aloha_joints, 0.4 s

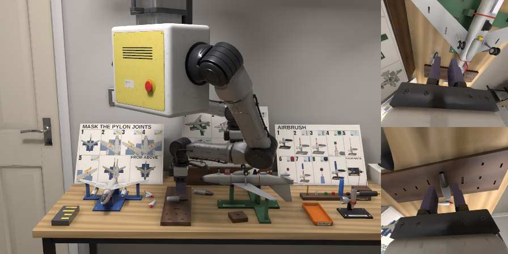R joints 37 4 -107 106 -146 89 -25, 166 77 82, 0 0 -100, -71 -71 0, 33. L joints 60 18 -91 104 60 -87 -137, 400 -5 204, 0 0 -100, -70 -71 0, 19. Torso joints 693. Base. Camera -791 -967 643, 68 70 -21, 72 -69 0
[1.051, 0.309, -1.591, 1.816, 1.043, -1.520, -2.394, 0.20, 0.654, 0.078, -1.871, 1.843, -2.547, 1.553, -0.434, 0.35, 0.693, 0.000, 0.000, 0.000]

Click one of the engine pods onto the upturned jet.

[1.051, 0.309, -1.590, 1.816, 1.043, -1.520, -2.394, 0.20, 0.628, 0.074, -1.897, 1.751, -2.574, 1.473, -0.460, 0.35, 0.693, 0.000, 0.000, 0.000]
